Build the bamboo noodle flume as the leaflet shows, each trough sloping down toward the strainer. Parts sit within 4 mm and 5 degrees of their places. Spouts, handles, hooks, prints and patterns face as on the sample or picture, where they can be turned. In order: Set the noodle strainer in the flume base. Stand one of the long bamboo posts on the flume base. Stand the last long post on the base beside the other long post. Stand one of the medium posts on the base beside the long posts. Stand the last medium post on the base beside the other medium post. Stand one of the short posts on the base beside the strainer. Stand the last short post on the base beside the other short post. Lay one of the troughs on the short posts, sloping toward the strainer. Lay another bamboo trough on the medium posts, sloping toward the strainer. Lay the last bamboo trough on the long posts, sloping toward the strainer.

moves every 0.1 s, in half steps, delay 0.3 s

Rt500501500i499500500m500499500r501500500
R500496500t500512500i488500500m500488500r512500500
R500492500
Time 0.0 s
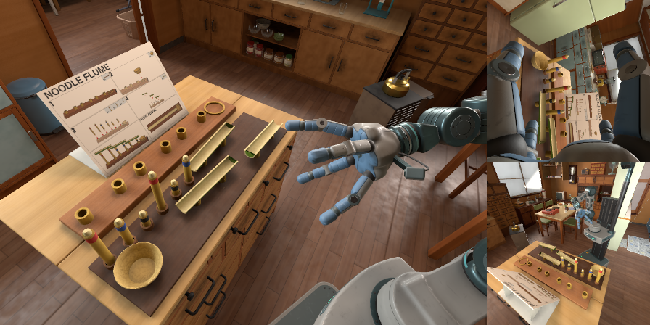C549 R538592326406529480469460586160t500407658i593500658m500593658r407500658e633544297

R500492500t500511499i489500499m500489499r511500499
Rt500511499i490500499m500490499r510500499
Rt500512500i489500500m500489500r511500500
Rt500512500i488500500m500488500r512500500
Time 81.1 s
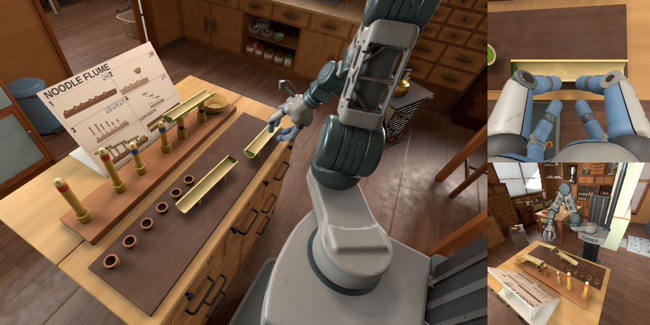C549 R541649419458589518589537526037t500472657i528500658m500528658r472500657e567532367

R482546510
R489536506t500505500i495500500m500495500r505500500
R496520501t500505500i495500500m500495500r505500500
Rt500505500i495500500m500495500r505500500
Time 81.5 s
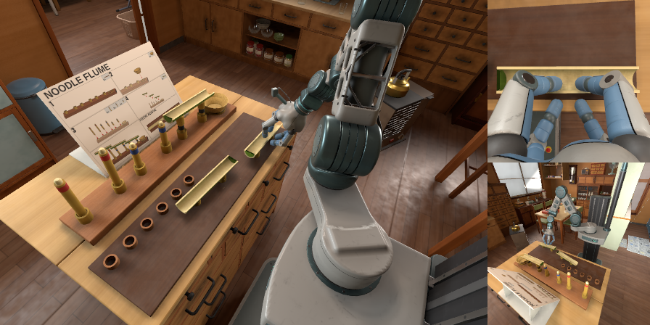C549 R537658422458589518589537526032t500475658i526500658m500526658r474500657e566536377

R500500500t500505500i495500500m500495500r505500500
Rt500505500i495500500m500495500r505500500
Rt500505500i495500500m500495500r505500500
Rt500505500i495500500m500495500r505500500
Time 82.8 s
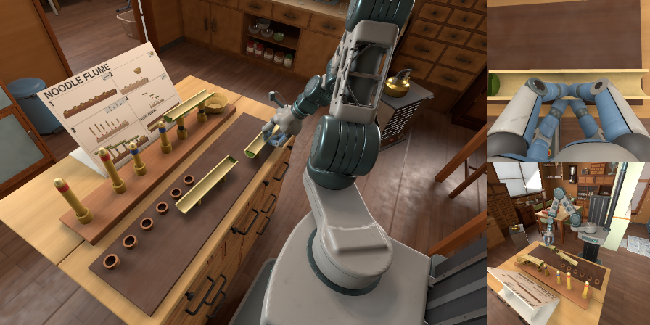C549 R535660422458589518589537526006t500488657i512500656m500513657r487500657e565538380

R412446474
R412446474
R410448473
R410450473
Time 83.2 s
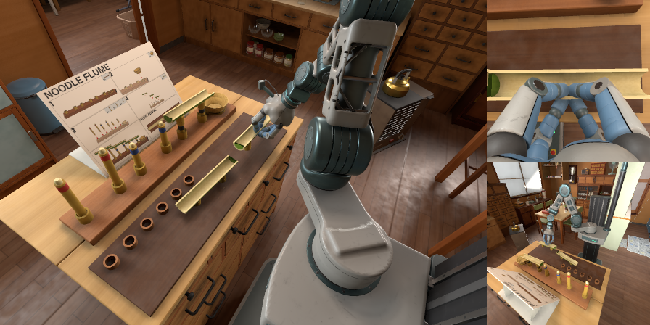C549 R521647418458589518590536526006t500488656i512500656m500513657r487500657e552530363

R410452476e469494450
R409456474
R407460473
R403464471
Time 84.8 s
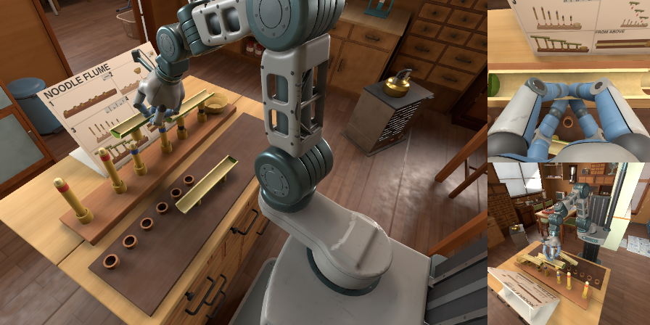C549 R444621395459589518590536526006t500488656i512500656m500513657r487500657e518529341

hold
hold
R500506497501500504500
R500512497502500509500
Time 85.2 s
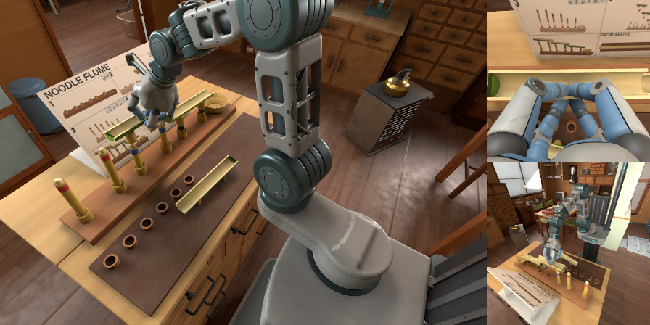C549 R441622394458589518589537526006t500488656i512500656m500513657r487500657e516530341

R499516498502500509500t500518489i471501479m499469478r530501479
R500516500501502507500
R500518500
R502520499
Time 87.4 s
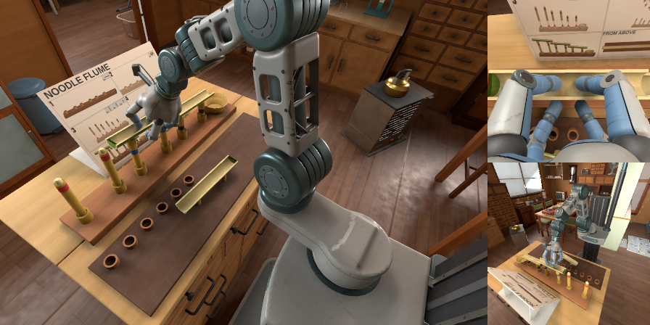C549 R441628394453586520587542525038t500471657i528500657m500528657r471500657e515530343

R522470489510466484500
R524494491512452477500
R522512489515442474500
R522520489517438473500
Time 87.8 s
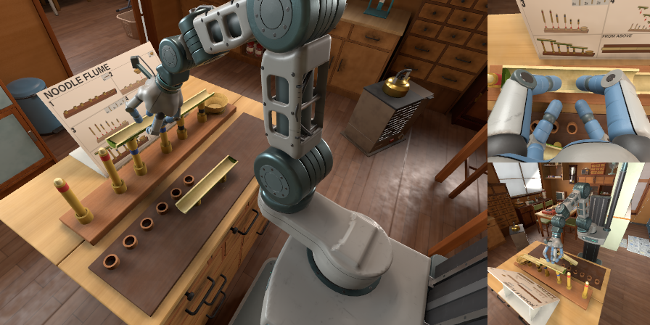C549 R443621392454587519586540531037t500472657i528500657m500528657r472500657e520529339

R522518489514438473500
R521518488511436475500
R522520489509436477500
R524520491508436478500
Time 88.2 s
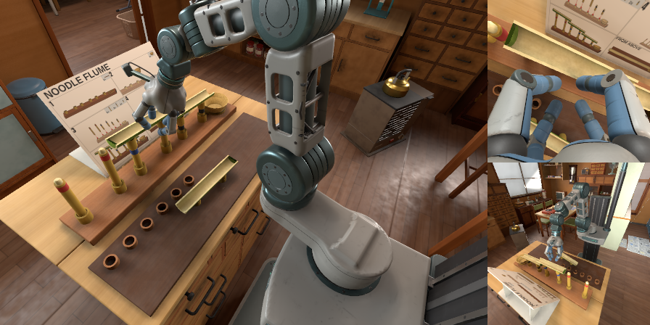C549 R449623390464592512572519567037t500472657i528500657m500528657r472500657e520529340

R521520488505434478500
R522520489503434479500
R522520489502434480500
R522518489500432482500
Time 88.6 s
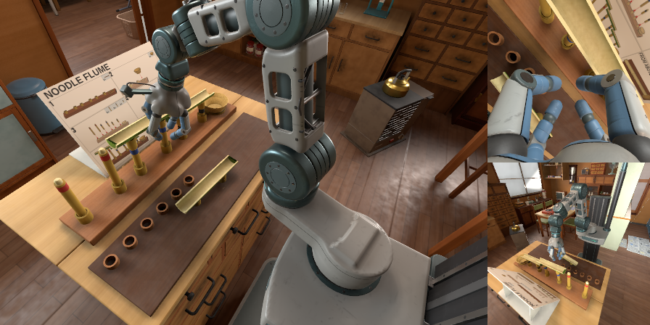C549 R454627387477597505534503594037t500472657i528500657m500528657r472500657e518530344

R522520489496432483500
R522520489494434484500
R522520489493434485500
R521520488490432485500
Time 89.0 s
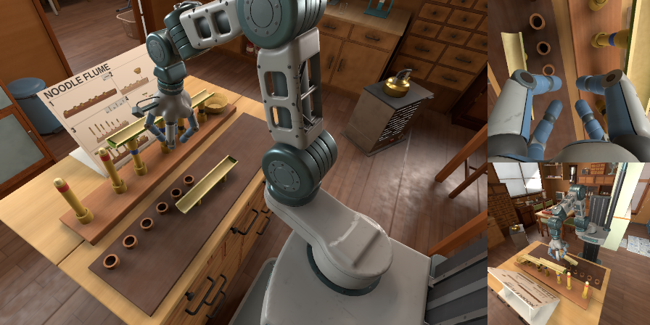C549 R459631385491600498484500599037t500472657i528500657m500528657r472500657e515531348

R523520487487432487500
R522520489485434489500
R522520489484434490500
R522520489481434490500
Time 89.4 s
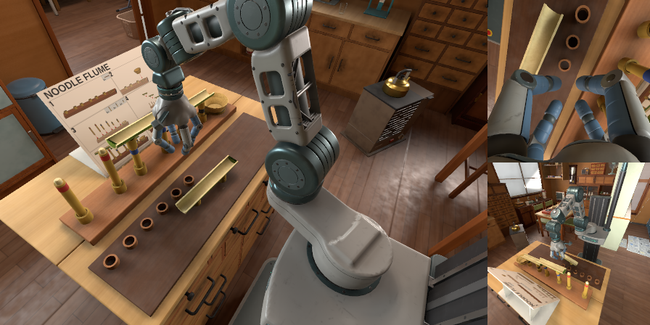C549 R464635382505600492439510578037t500472657i528500657m500528657r472500657e512534351

R522522489480436491500
R522524489478438492500
R520526489478442492500
R514530491484456493500
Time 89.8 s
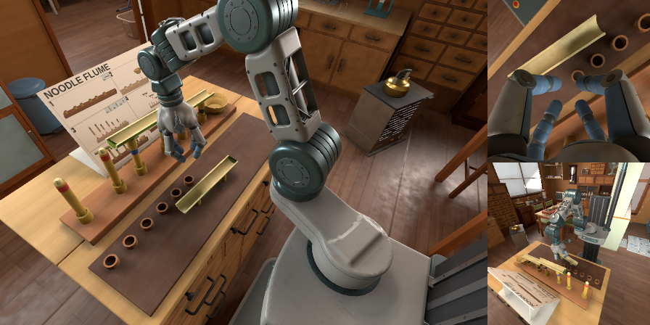C549 R470640379519597485410523537037t500472657i528500657m500528657r472500657e508537355

R511530494491470495500
R506518498496486498500
R502506499
R500500500500500500500
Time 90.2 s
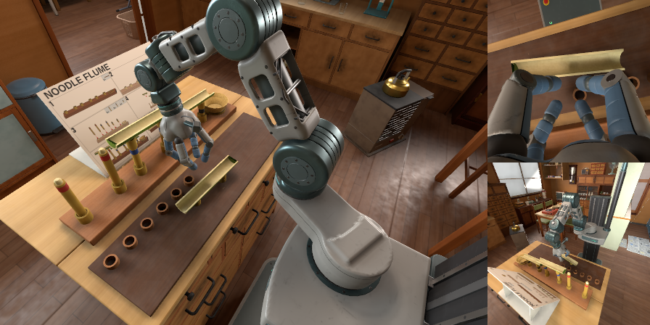C549 R474645377531593481405531494037t500472657i528500657m500528657r472500657e503542359

R500500500
hold
R502502499
R509514495
R517530489
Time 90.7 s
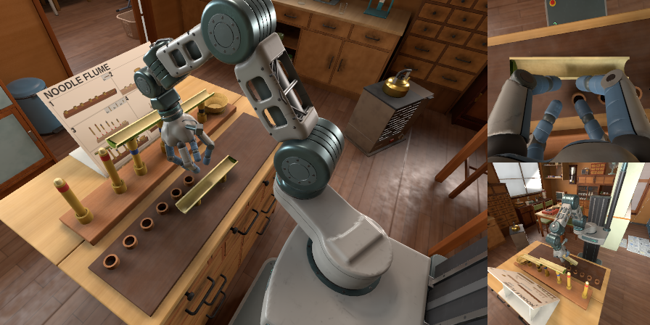C549 R475648377534592481406532487037t500472657i528500657m500528657r472500657e502543359

R520542486
R520548486t500504500i496500500m500496500r504500500
R514546489
R509536492t500504500m500496500r504500500
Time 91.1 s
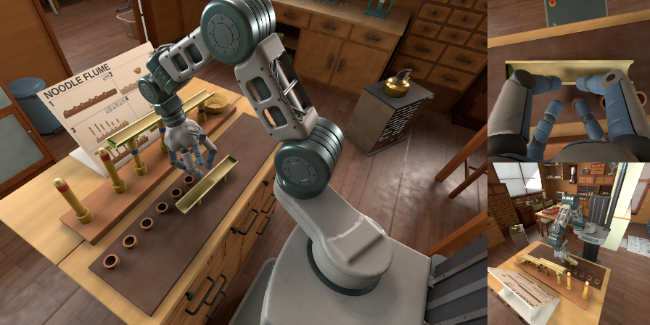C549 R477652375534592481406532488037t500472657i528500657m500528657r472500657e502544359

R505520496t500504500i496500500m500496500r504500500
Rt500504500m500496500r504500500
Rt500504500i496500500m500496500r504500500
Rt500504500i496500500m500496500r504500500
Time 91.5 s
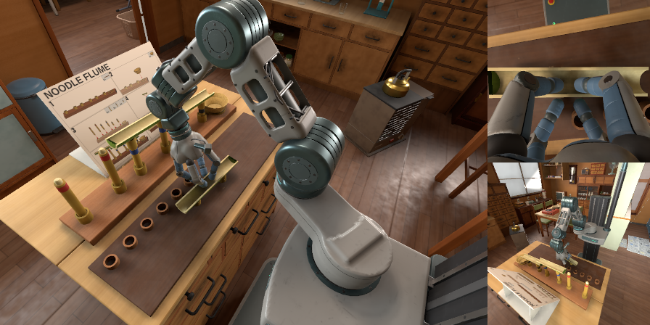C549 R480661373534592481406532488028t500476657i524500657m500524657r476500657e499547361

Rt500504500i496500500m500496500r504500500
Rt500504500i496500500m500496500r504500500
Rt500504500i496500500m500496500r504500500
Rt500504500i496500500m500496500r504500500
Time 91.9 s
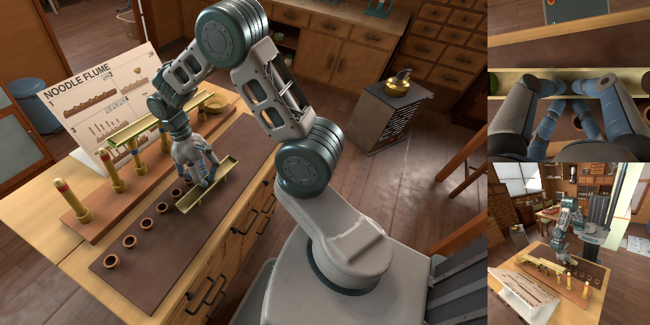C549 R480661373534592481406532488018t500482657i520500657m500519657r481500657e499547361

Rt500504500i496500500m500495500r504500500
R499496498t500501500i496500500m500501500r499500500
R500478500t500505497i494500497m500493496r507500496
R502454499t500512493i483500490m500481489r519500489
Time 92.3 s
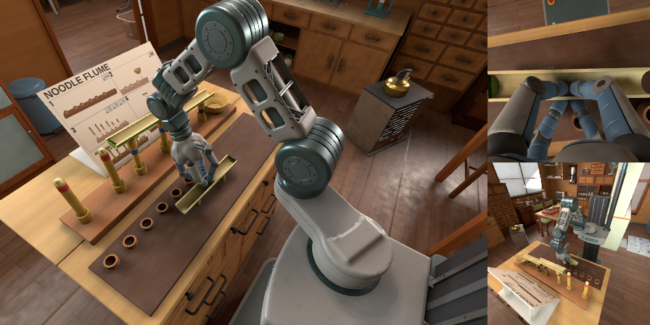C549 R480661373534592481406532488011t500485658i516500657m500515658r484500658e499547361

R500432497501502502500t500519488i473500481m500471480r530500480e538470487
R496422495503510500500t500519488i471500480m500470479r530500480
R488420489510528502500i472500480m500471480r528500481
R478426479515546503500m500472481
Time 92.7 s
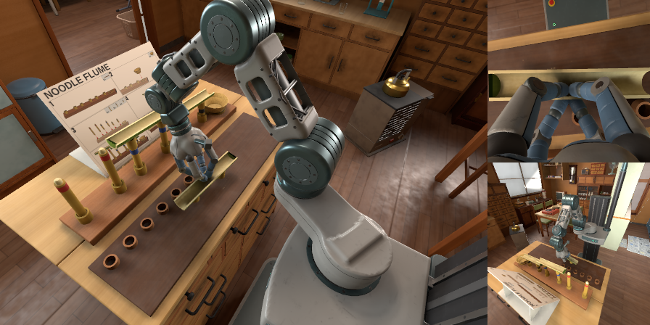C549 R480655373533593482406531488007t500487656i513500656m500513657r487500656e502544359

R471436472521558503500
R470446470522566505500
R469452469521570506500
R470452467519570505500
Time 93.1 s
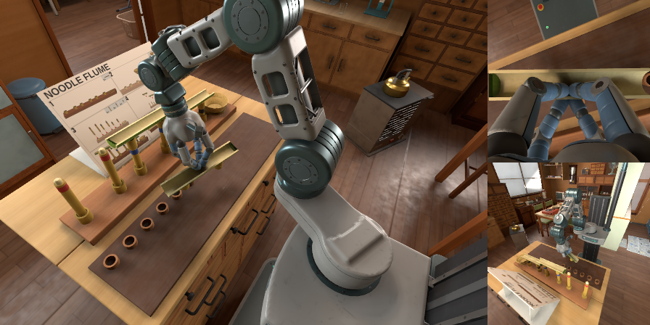C549 R477638370526595483405529515005t500488656i512500656m500512656r488500656e511536354

R468452467518570506500
R468454467515572509500
R467456470513572510500
R464456472512572511500
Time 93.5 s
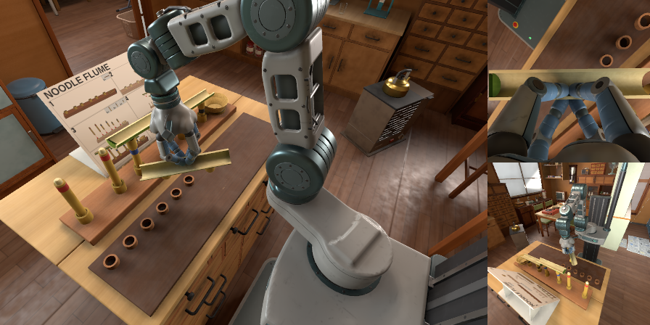C549 R470627363515598488425519563005t500488656i512500656m500512656r488500656e517530343

R458460475510572512500
R452466477507570512500
R445472483503570513500
R437478487503572516500
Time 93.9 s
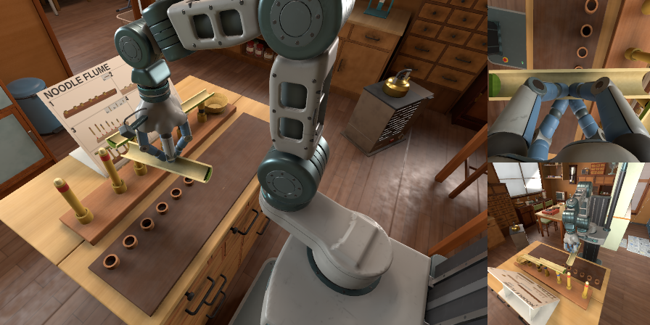C549 R460617356500600495474505597005t500488656i512500656m500512656r488500656e522527331

R433482491501572517500
R428484492498572517500
R427486493497572518500
R427486493495570519500
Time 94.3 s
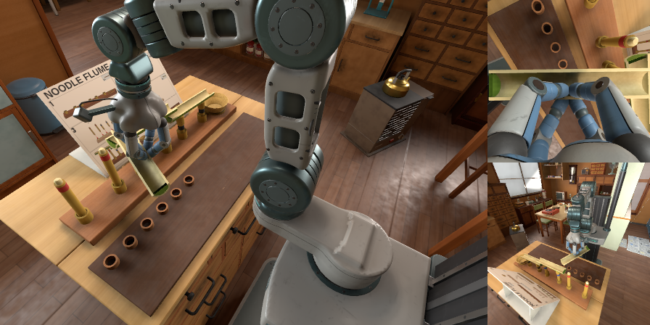C549 R449612353489599499520503598005t500488656i512500656m500512656r488500656e520527327

R427484493494570521500
R428486494492570522500
R431490495491566523500
R435496494489560522500
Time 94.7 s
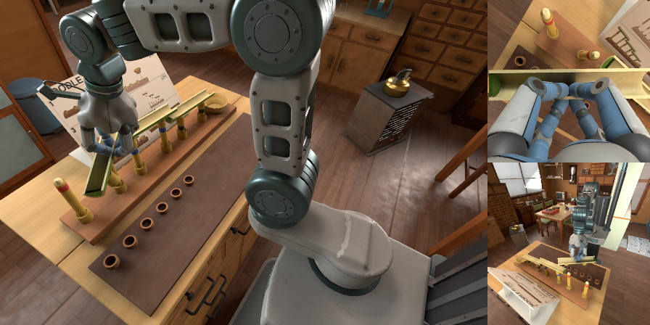C549 R433609352477597505567511574005t500488656i512500656m500512656r488500656e514528324

R449506495493546516500
R466514497496530511500
R486512499498516507500
Ri471500479
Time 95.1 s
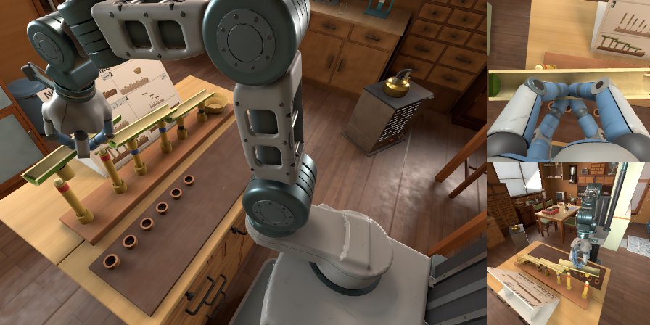C549 R416608351466593512591529531005t500488656i512500656m500512656r488500656e505529320

hold
hold
R500504497501500504500
R499510496502500509500
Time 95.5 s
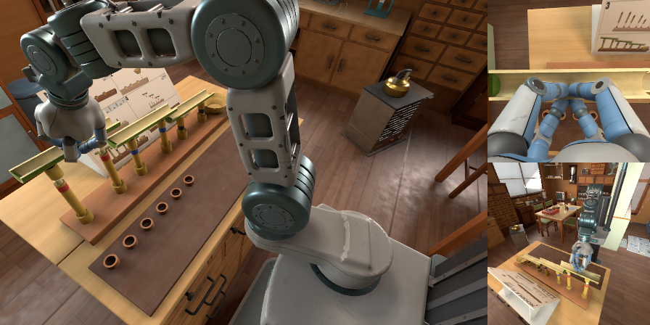C549 R415609350464592514592532524005t500488656i512500656m500512656r488500656e504530319

R499512496503500510500
R499516498502500509500
R500520500
R500520500501500502500
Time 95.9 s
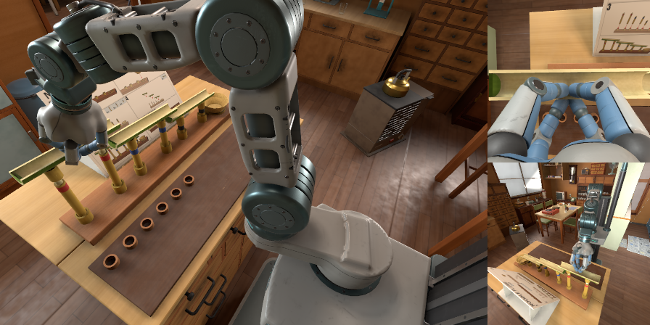C549 R414611350461591515590535525005t500488656i512500656m500512656r488500656e505529319

R500520500
R502520499
hold
R503510500
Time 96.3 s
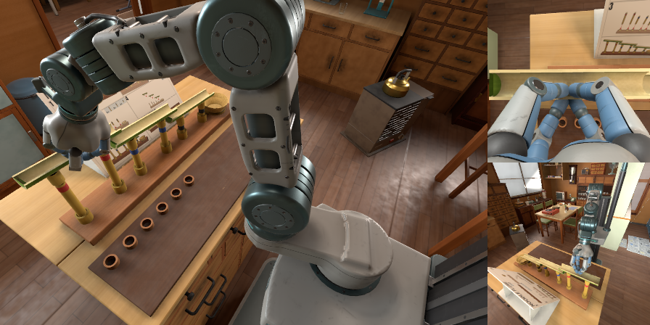C549 R414615350458589516589537525005t500488656i512500656m500512656r488500656e505529319

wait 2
R500506503t500509495i484500491m500485492r514500492
R500502503t500501500i501500500m500501500r501500500
R500500503t500498500i502500500m500502500r498500500
Rt500496500i504500500m500504500r496500500
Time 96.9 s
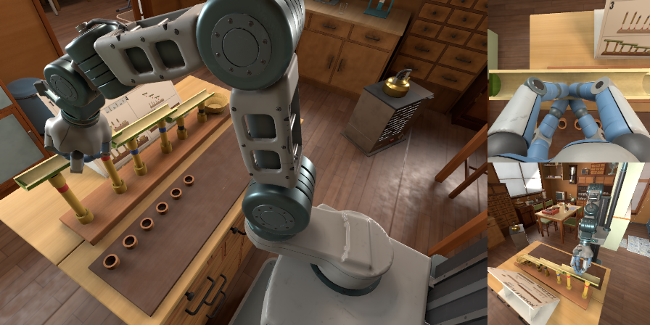C549 R414616350457589516589538525005t500488656i512500656m500512656r488500656e505529319

Rt500489500i510500500m500511500r489500500
R500500500t500486500i514500500m500514500r486500500
R500498500t500490501i511500501m500511501r489500501
R500492497t500494501m500507501
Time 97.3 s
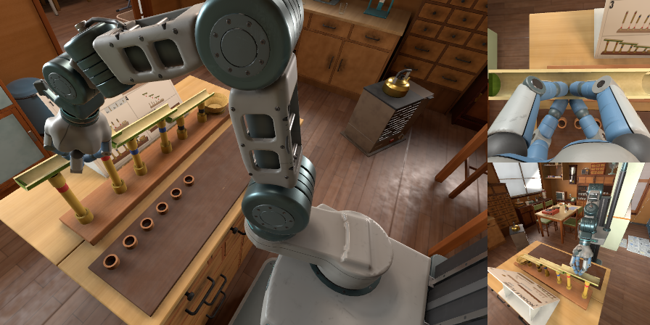C549 R414616350458589516589537525011t500485657i516500657m500515656r485500656e505529319

R506474495t500496501i505500501m500505501r495500501
R515454493t500494500i507500500m500507500r493500500
R533440496503500503500t500483500i518500500m500517500r482500500
R554438502505502503500t500484500m500516500e574488486
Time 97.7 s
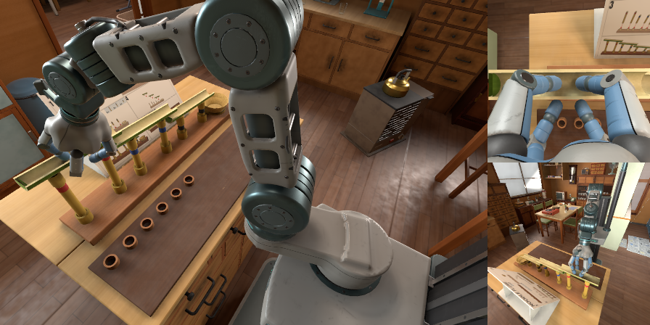C549 R414615350458589516589537525037t500472657i528500657m500528657r472500657e505529319

R578452513508502506500
R594470523512500508500
R601480525513500510500
R601484525513500510500
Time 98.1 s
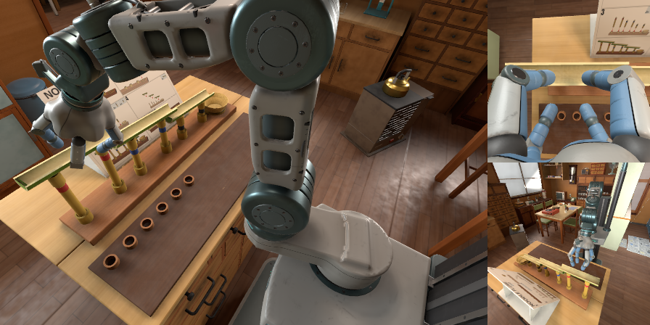C549 R423602349456588519588539526070t500455658i544500658m500544658r456500657e521527315

R600484527513502510500
R593484525512502508500
R575488519509500505500
R553494514508500504500
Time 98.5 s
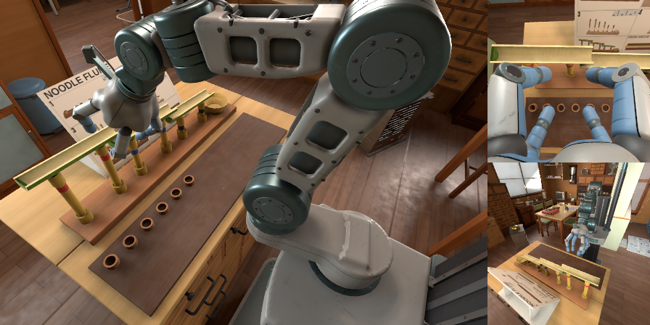C549 R442598354449582526585543529075t500453658i547500657m500547658r453500657e540529310

R528498508
hold
hold
hold
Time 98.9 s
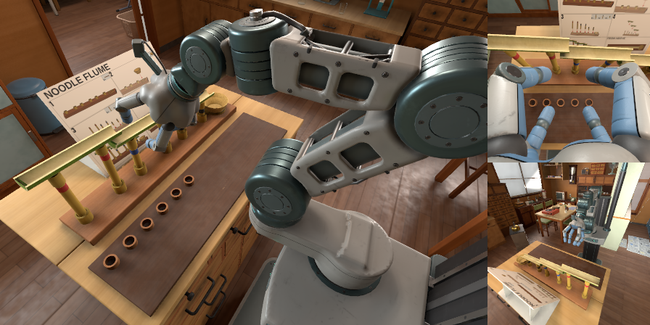C549 R458595359445577533583546533075t500453658i547500657m500547658r453500657e557538303

hold
hold
hold
R501498502
hold
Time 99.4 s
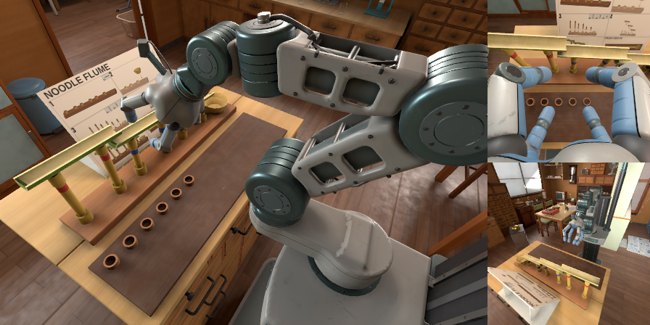C549 R459595359445577533583545533075t500453658i547500657m500547658r453500657e558538302

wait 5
R499500498
hold
hold
hold
hold
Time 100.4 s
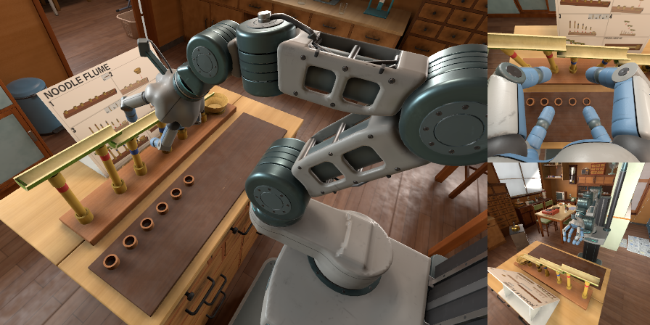C549 R459595359445577533583545533075t500453658i547500657m500547658r453500657e558538302

done
